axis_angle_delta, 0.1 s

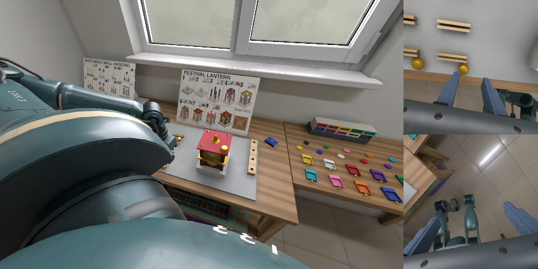R 361 -208 382, 0 0 -100, 0 -100 0, 110. L 214 432 75, 0 -1 -100, 41 -91 1, 38. Base. Head 48 42. Camera 85 63 530, 49 56 -67, 75 -66 0

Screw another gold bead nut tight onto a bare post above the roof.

right position: 0.0 0.0 0.0
left position: -0.9 1.0 -1.5; rotation: 0.00 0.00 1.00 13.5
base: 0.0 0.0 0.0
